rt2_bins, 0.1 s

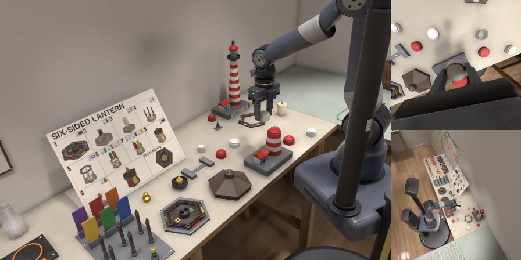R 355 177 161, 0 0 -100, 25 -97 0, 46. Base. Camera -595 733 772, 82 -25 -52, -34 -94 -8

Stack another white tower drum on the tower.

0 113 125 131 128 127 137 170 128 128 128
